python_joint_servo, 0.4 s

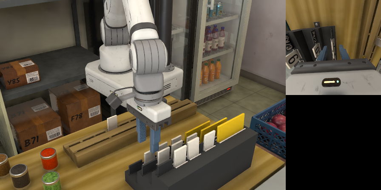R joints -59 39 83 0 58 65, 382 529 101, 0 1 -100, -10 -99 -1, 40. Torso joints 490. Base. Camera 787 950 558, -59 -64 -49, -73 68 -1
arm.servo_j([-1.024, 0.684, 1.440, 0.000, 1.010, 1.126])
arm.gripper.move(0.040)
torso.move(0.490)
base.move(0.000, 0.000, 0.000)

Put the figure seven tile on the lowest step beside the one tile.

arm.servo_j([-0.985, 0.504, 1.556, 0.000, 1.076, 1.088])
